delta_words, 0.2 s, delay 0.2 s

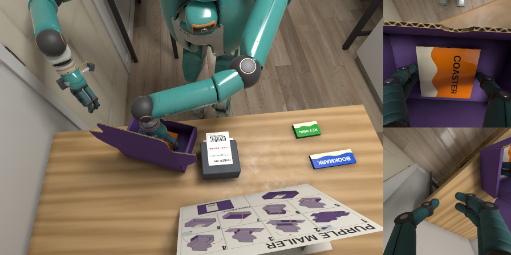R -415 667 435, 4 96 -28, 82 -20 -54, 30, tips 0 -24 145, 12 23 146, -12 23 146. L -174 770 328, -1 100 0, 95 1 -30, 112, tips 0 65 146, 12 -64 147, -12 -64 147. Base. Camera 789, -7 89 45, 100 8 0

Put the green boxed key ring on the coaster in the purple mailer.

R right 0 open 1t500500500i500500500m500500500 L right 2 up 31 away 1 tipaway 0 open 3t500501500i500499500m500499500 B500500500
